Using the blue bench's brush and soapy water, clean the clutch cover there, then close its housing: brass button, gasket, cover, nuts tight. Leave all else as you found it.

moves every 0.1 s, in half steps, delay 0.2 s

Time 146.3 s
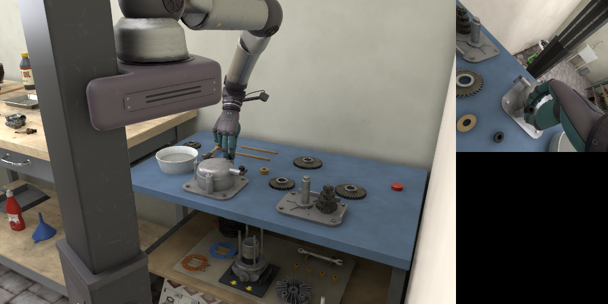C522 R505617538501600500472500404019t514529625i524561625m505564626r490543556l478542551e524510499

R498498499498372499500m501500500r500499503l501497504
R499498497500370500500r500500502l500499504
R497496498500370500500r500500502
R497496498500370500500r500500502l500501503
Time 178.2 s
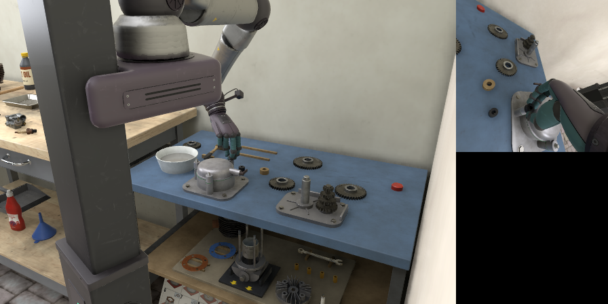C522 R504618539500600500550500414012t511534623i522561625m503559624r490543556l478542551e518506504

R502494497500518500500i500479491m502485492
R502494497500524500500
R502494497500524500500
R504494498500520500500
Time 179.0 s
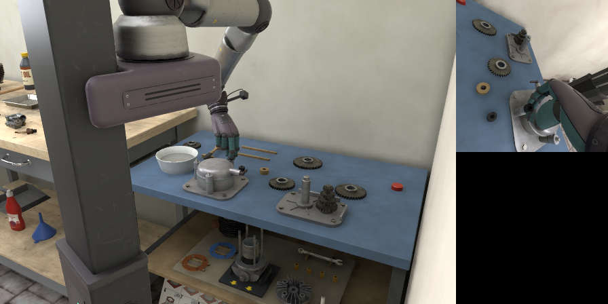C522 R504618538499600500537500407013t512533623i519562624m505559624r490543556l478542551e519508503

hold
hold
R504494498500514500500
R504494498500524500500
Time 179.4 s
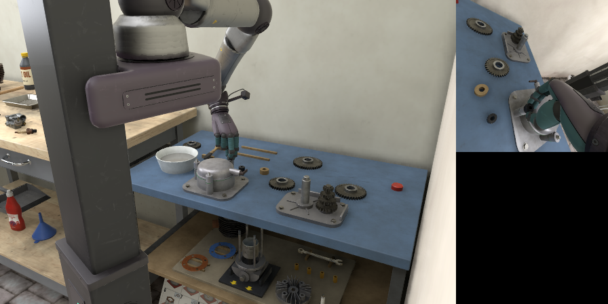C522 R504618538500600500533500406013t511533623i519562624m505559624r490543556l478542551e519509503

R506494499500526500500
R506494499502522501500
R504494498503518499500
R504494498501518498500
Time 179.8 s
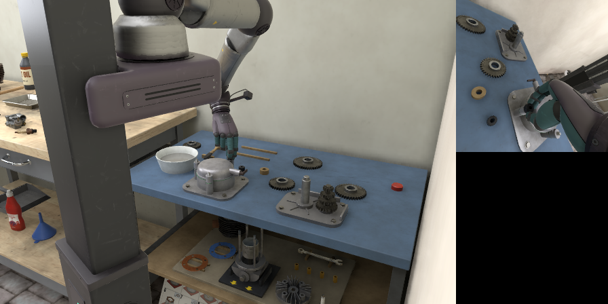C522 R504618538500600500526500403013t511533623i519562624m505559624r490543556l478542551e519510503

hold
R504494498500508500500
hold
hold
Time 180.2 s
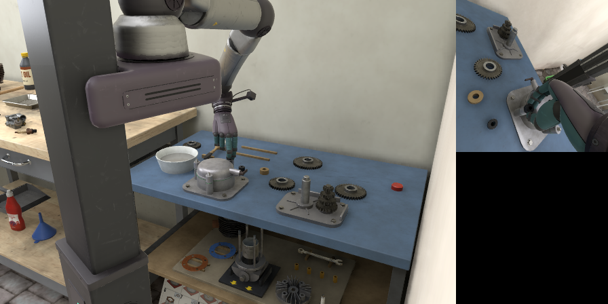C522 R504618538500600500515500401013t510533623i519562624m505559624r490543556l478542551e520510502

Rt513529488i501484494m500489495
Rt505511497i501494498m500496498
Rt500499500i499501500m500501500
Rt500497500i499503500m500504500
Rt501496499i499505500m500505500
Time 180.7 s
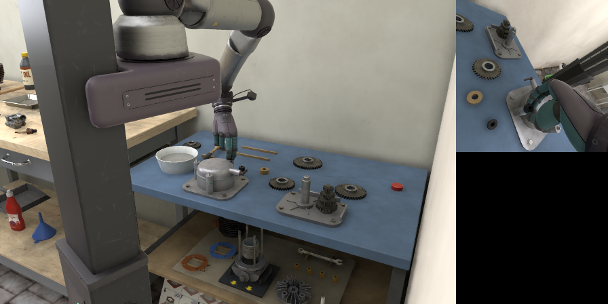C522 R504618538500600500514500401014t510532623i521562624m505559624r490543556l478542551e520511502

Ri499504500
Rt501498500i499501500
Rt500498500i500497500r500500501
Rt502498501i502498500m501501500r500499502l500499501
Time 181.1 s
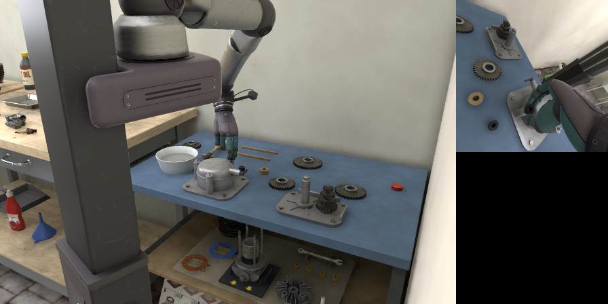C522 R505617538500600500514500401023t510528623i519567624m505564624r490543556l478542551e521510502

R499498497500498500500t504499501i503500501m501502501r500498506l501498505
R499498497500496500500t504499501i503502501r500499504l500498504
R499500497500486500500t503500501r501497505l501498506
R499500497500474500500i502501500r500498503
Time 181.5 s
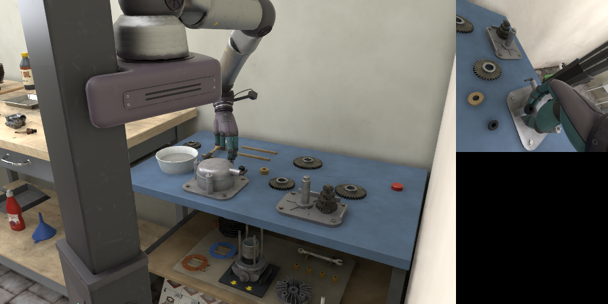C522 R505617538500600500514500401025t512526624i521565625m506566625r490541559l478540553e521510502

R497500498500438500500i501501500r500499503l501500504
R497500498501402498500m500501500l500500502
R497500498501374498500r500500502
R498498496501366498500r500500502
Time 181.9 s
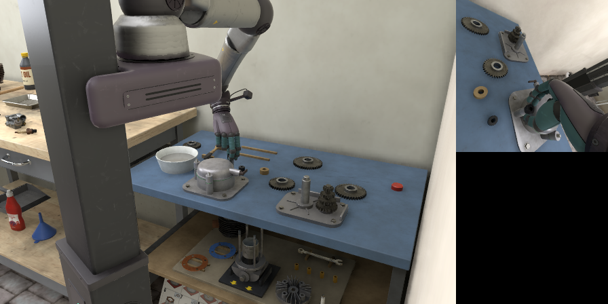C522 R505618538500600500536500407026t514526624i523567625m506567625r490539564l479539558e519509503

R498498496500364500500
R498498496500368500500t501500500r500501501
R498498496500394500500
R498498496500428500500
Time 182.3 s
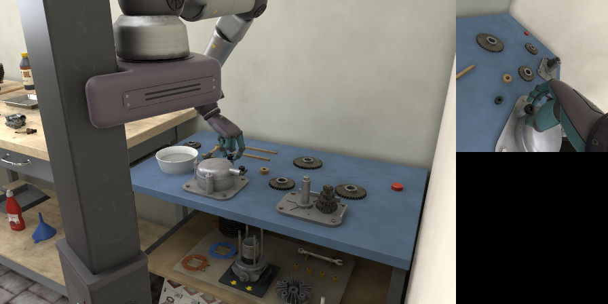C522 R504618538500600500592500460026t514526624i523567625m506567625r490540566l478539559e516500506

R498498496500462500500
hold
Rt499500500
hold
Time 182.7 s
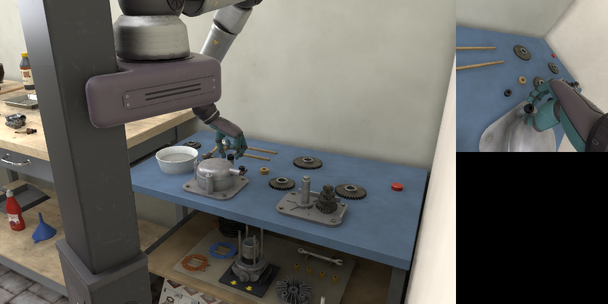C522 R504618538500600500600500500026t516526624i523567625m506567625r490540566l478539559e515493506

hold
Rt498510500i500490500m500490500
R499500497t499510498i500495499m500496499r500500499
Rt501524492i499488496m500489496r500500497l501501498
Rt504535483i497483493m499485492
Rt503527488i498486495m500488494r500500497l501501497
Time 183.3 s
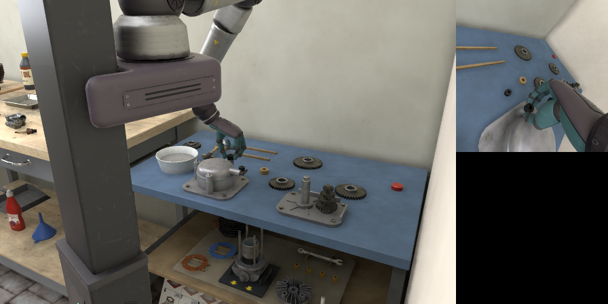C522 R504618538500600500600500502018t515530625i524563626m506563625r490540566l478539559e515493506

R501498498501502498500t503526489i497485495m500487495r500500497
R502498497501512498500t503527488m500487494l500500498
R501498498500524500500t503531485i497483493m499485493r500500497l500500498
R501498498500532500500t504533483i497482493m499484492l500500498
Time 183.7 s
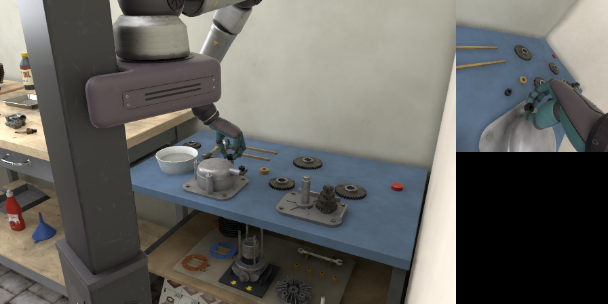C522 R504618538500600500600500501014t516534624i524562625m506562624r490540562l479540556e515493506

R502498497500536500500t505534483r500501497l500501498
R502498497502536501500t507536481i497482492m500482491r500501497l500501498
R502498497502538501500t508537480i497482492l500501498
R502498497500538500500r500501498l500501498
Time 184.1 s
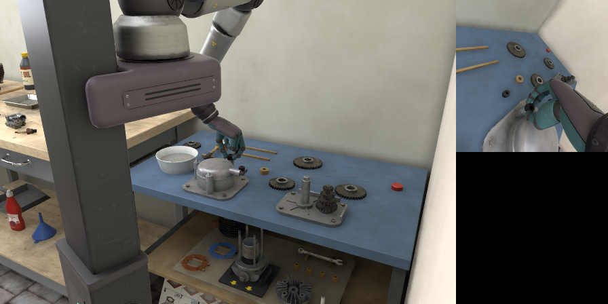C522 R504618539500600500599500486013t513534623i524561625m505562624r490540559l479540554e515495507

R501498496500538500500t510537480i496483493
R501498496500532500500
R502498494500524500500t513537480m499480490r499501499
R500498493500514500500
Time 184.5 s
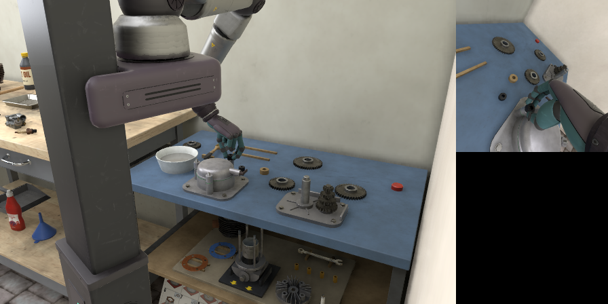C522 R504618539500600500594500465012t509534623i524559624m506563625r490542557l478542551e515498506

R500498493
Rt516537480r500501500
hold
hold
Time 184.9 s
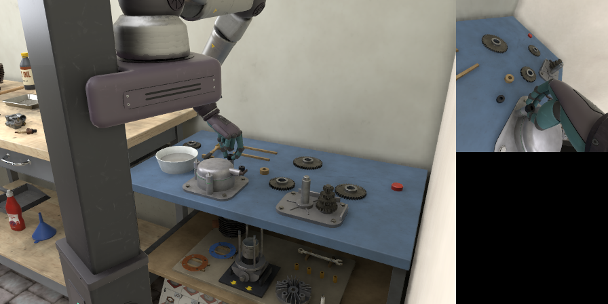C522 R504618539500600501589500455012t508535623i524559624m505563624r490542556l478542551e515499506

R500498493499514502500t517537480
R500498493499524502500
R500498493500526500500
R500498493500522500500t518537480m500481490
R500498493500518500500
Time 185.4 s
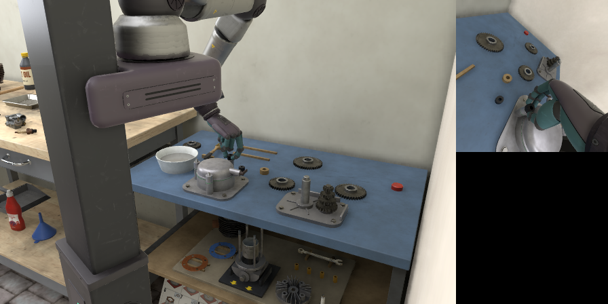C522 R504618539500600500586500448012t509534623i524559624m506562624r490543556l478542551e515500506

R501498496500516500500
R501498498502512501500t518536480
hold
hold
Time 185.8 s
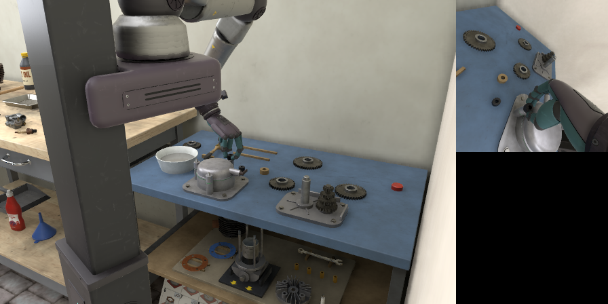C522 R504618538500600500580500440013t511534623i524561625m510562624r490543556l478542551e516501506

R502498501500502500500t519536481
hold
hold
Rm495480489
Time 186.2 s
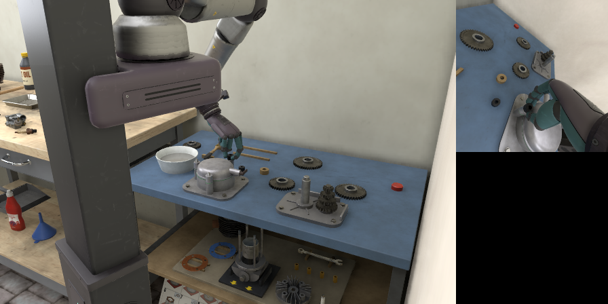C522 R504618538500600500579500439013t511534623i524561625m510562624r490543556l478542551e516501506

R502498501501506498500
R503498502503514499500
R503498502503520499500
R503498502502524501500
R503498502500524500500
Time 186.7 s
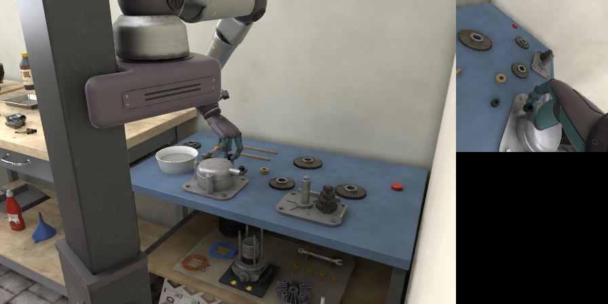C522 R504618538500600500577500437013t513533623i524561625m511562624r490543556l478542551e516502506

R504498501500522500500t518537480m494479488
R503498499500516500500
R503498499503510499500
hold
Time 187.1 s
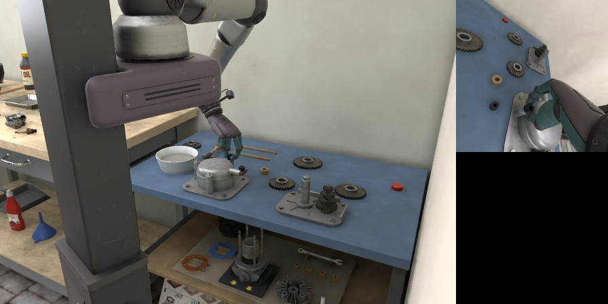C522 R504618538500600500569500427013t512533623i524561625m511562624r490543556l478542551e516504506

hold
hold
Rt514528488i497487495m494482491
Rt506510498i499495499m497494498
Rt500499500i500501500m501501500
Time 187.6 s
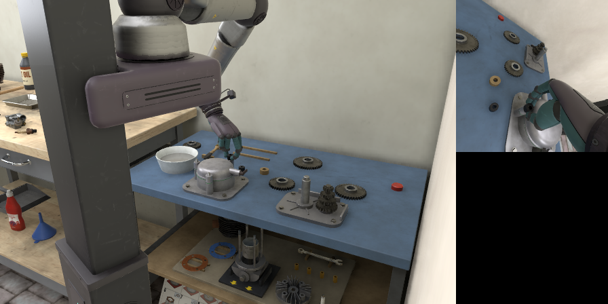C522 R504618538500600500566500425013t511533623i524561625m511562624r490543556l478542551e517504505

R503496499t501497500i500503500m503504500
Rt502495500i500506500m502506500
Rt504489500i500512500m500511500r500498503l501498502
Rt505489500i500508500m498508500r500498506l500499503
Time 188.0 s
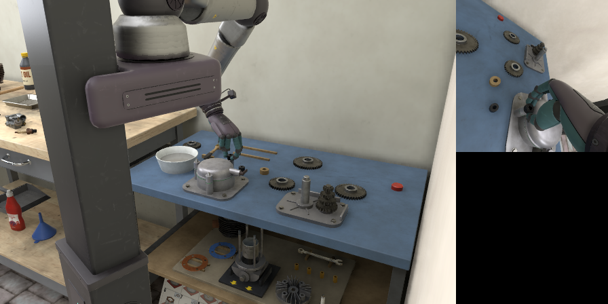C522 R504618538500600500566500425017t509531624i524562625m511563625r490543556l478542551e517504505

Rt503494500m498504500r500499504l501498506
Rt502499501m497499501r500500503l500499504
Rt500502501m497499501r500500502
Rl500500502
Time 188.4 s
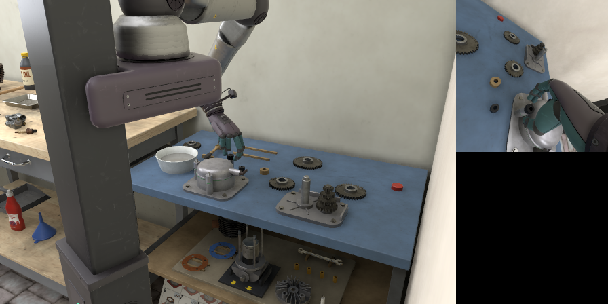C522 R504618539500600501565500424037t514520624i524572625m509573624r490541561l478540554e517504505

Rt500501500r500500502
Rr500500502
R499492497r500500502l501500502
R499486497r500500502
R499476497
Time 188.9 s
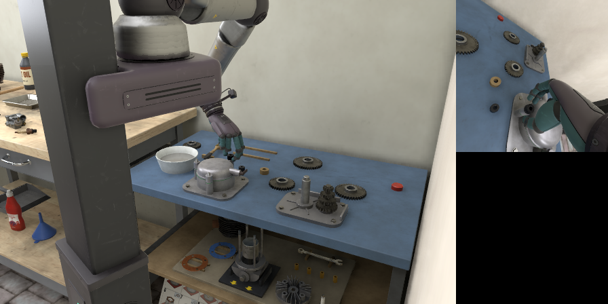C522 R504618539500600501565500424035t515522625i524572625m506572625r490541563l478539558e517504505

R499472497r500499501
R499478497r500499501
hold
hold
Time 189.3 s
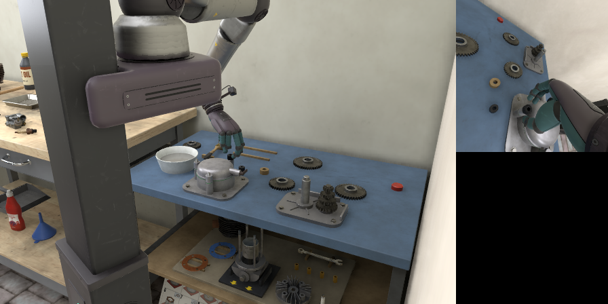C522 R504615539500600501566500424035t515522624i524572625m506572625r490541565l479539560e517501505

hold
hold
Re482486512
hold
hold
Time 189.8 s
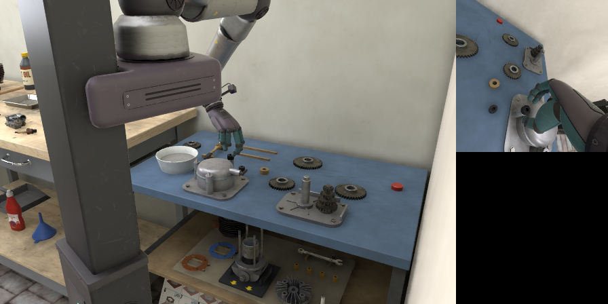C522 R504614539500600501565500424035t515522624i524572625m506572625r490540566l479539560e518500505

hold
Re419444537
Re378422553
Re370426550
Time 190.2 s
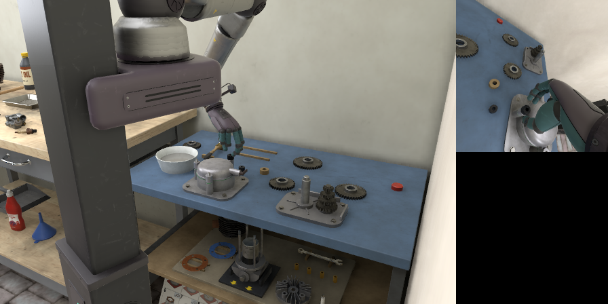C522 R504614538500600500565500424035t515522624i524572625m506572625r490540566l479539560e516498506

Re403456529
hold
hold
hold
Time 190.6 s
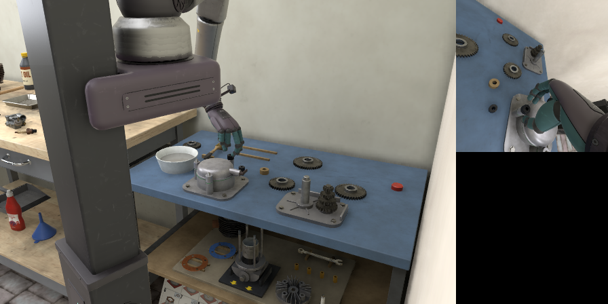C522 R504614539500600501565500424035t515522624i524572625m506572625r490540566l479539560e497487514

hold
hold
R499484497
R502472501500496500500
R507468514500478500500e487472498
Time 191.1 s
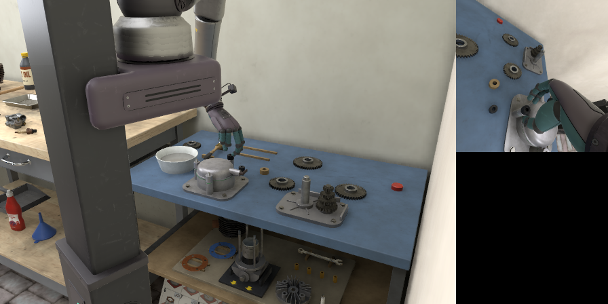C522 R504614539500600501565500424035t515522624i524572625m506572625r490540566l479539560e494486514

R513476528500456500500
R516486537500434500500
R516494540500422500500
R518506538500416500500
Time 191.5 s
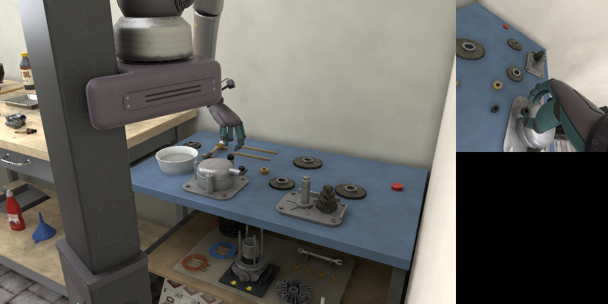C522 R505610541500600501573500432035t515522624i524572625m506572625r490540566l479539560e493482514

R515518534501412498500
R513530528501412498500e466504508
R509538523501410498500
R507542514501412498500
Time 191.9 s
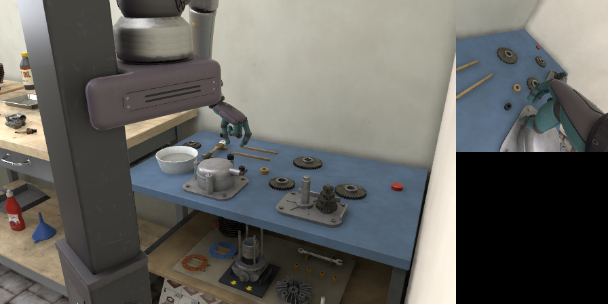C522 R508610548500600500596500473035t515522624i524572625m506572625r490540566l479539560e490479514

R503544509501412498500
R501544503500418500500
R498542499500426500500
R498536496500440500500
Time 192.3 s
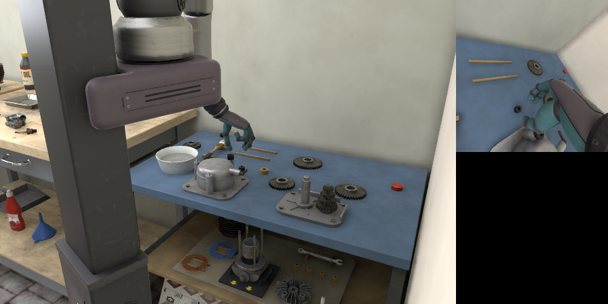C522 R510616552500600500598500519035t515522624i524572625m506572625r490540566l479539560e483481516

R501532496502454501500
R501522498502472501500
R499516497502486501500
R498508499
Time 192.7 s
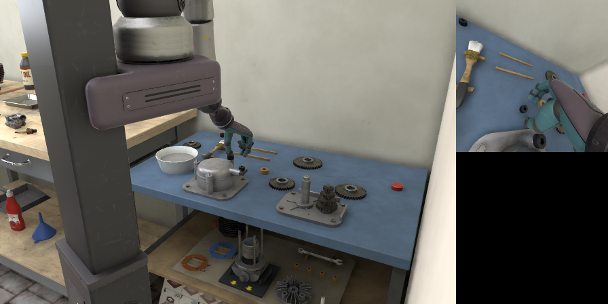C522 R510624552500600500580500560035t515522624i524572625m506572625r490540566l479539560e483486517

hold
hold
hold
hold
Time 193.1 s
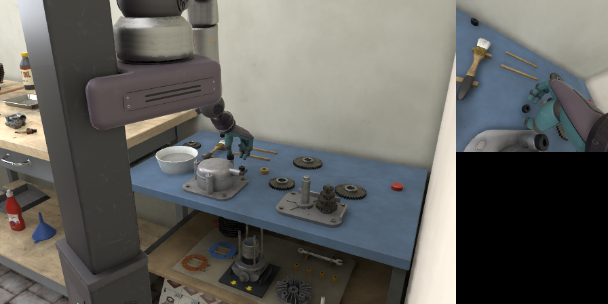C522 R510626552500600500576500565035t515522624i524572625m506572625r490540566l479539560e486488517

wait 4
R508506498
R517516497500498500500
R521524497
R519528496
R511528498500500500500
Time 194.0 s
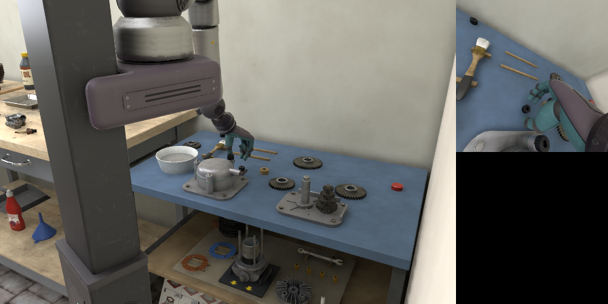C522 R511627552500600500576500565035t515522624i524572625m506572625r490540566l479539560e487489516

R505528496
R501522498
R499516497
hold
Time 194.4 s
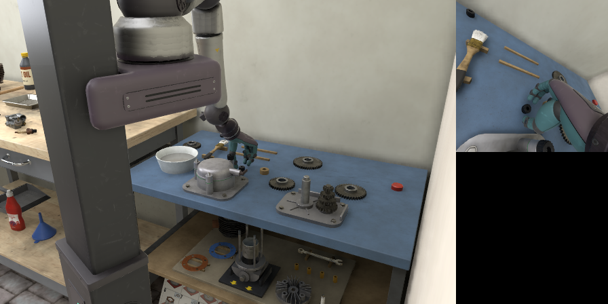C522 R513633552500600500576500566035t515522624i524572625m506572625r490540566l479539560e489494516

hold
hold
Rt500506500i499496501m500494500
Rt500512500i499489501m500488500
hold
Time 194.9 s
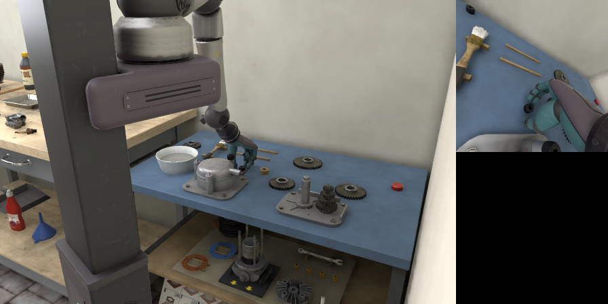C522 R513635552500600500576500565035t515522624i524572625m506572625r490540566l479539560e489497517

Rt501505499i500497499m500497499
Rt502517494i499492497m499492496r500501498l500500498
Rt504530487i498487494m499487493r500500497
R499496497t504534484i497483493m499483492l501500497
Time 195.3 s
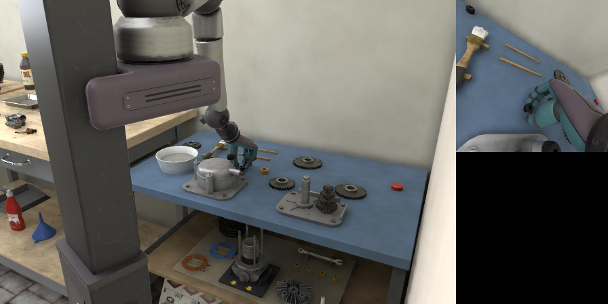C522 R513635552500600500576500565017t515531625i524563626m506562626r490540566l479539560e489496517

R499486497t504535482i497480492m499481491r500500497
R499468497t504535482r500500497l501500498
R501444498500492500500t504534483m500482491l500500498
R499424497500482500500t503532484m502485492r500500497l500500498
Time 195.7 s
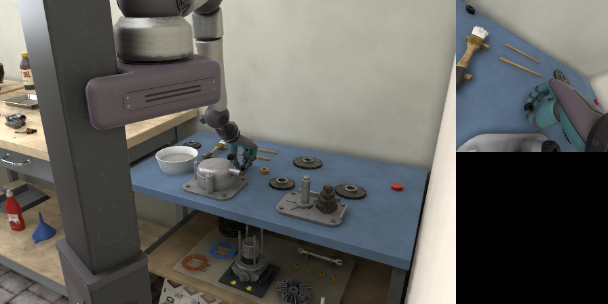C522 R513634552500600500576500565013t516535623i523563625m505561625r490540563l479539557e489496517

R494414494500460500500t502529486i497482493m503487493l500500498
R485412490500440500500t502527488i497483494m502488494r500501497l500501498
R468418483500424500500t501525490i497485495m501489495r500501497l500501498
R454428476500416500500t501523491i496486495m500489495l500501498
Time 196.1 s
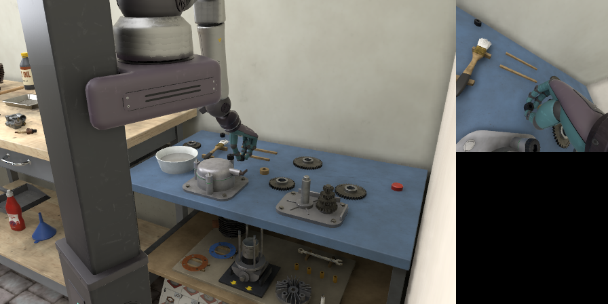C522 R513623552500600500569500573012t516535623i525563625m504560624r490540560l479540554e492485515

R436444469502414501500t501521492r500501498l500501498
R427460465502414501500t501520492i497487495m500490495
R419476462502414501500t501519493i497487496r499501499l500501499
R416486460500414500500m500491496r499502499
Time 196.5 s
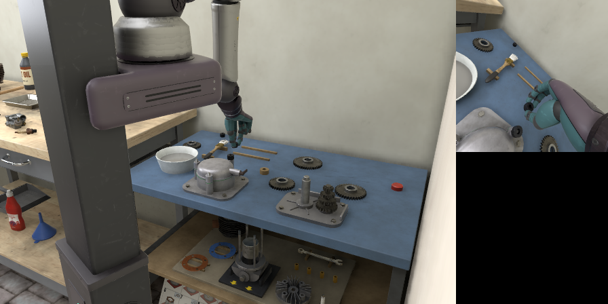C522 R506611549501600500529500596013t515535623i524563625m505561625r490541557l479541552e505472508

R416494460499414502500t501521492m500490496
R417498458499416502500
R423504460499422502500
R431508466502430501500
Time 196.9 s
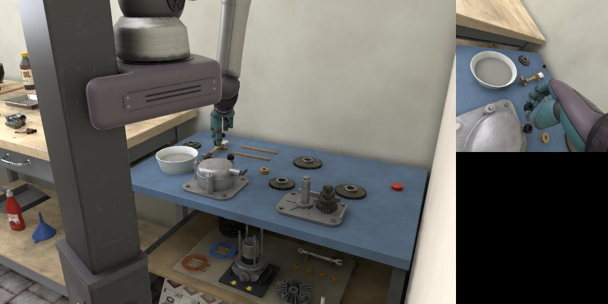C522 R492608543501600500479500598013t515534624i524563625m505561625r490543556l478542551e514470502

R447518474502448501500
R462524481502466501500
R479524488500482500500
R488518492
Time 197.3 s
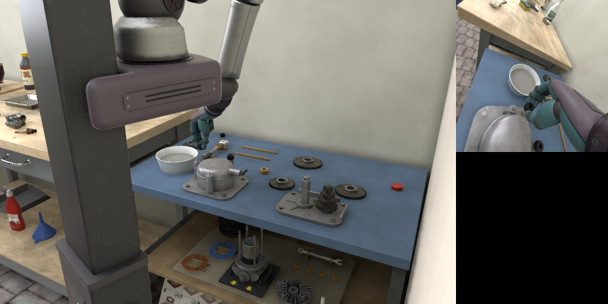C522 R480609537501600500441500581013t514534623i524563625m505561625r490543556l478542551e523475497

R496510495
hold
hold
hold
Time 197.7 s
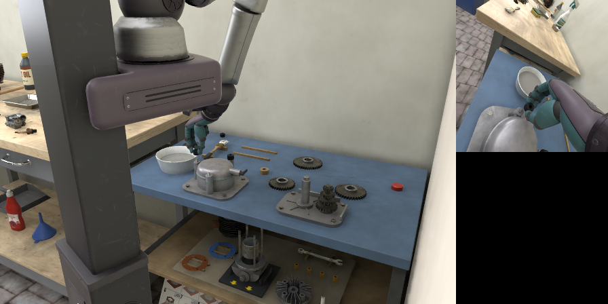C522 R478613536501600500434500576013t514534623i524563625m505561625r490543556l478542551e524479498

hold
Rt502520492m501490495
hold
hold
hold
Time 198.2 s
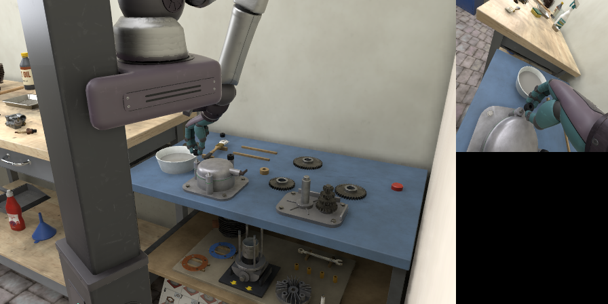C522 R478613536500600500435500576013t514534623i524563625m505561625r490543556l478542551e525479498

R500506490502500501500t502517494i498488496m500491496
R498512484t501514496i498490497m500493497
R498516482501500503500
R497514486
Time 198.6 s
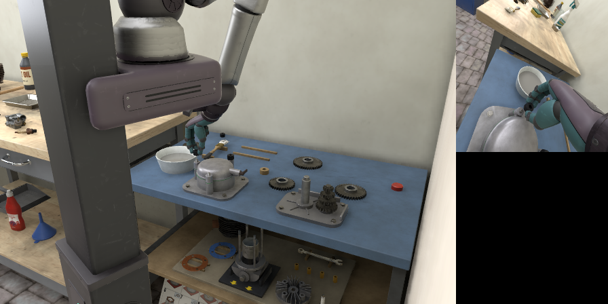C522 R478613536500600500435500576013t514534623i524563625m506561625r490543556l478542551e525480498

R498512492t502515495
R501508496502502501500
R499506497500516500500t502514495i498492497m500494497
R498504496500534500500t503515495i498491497
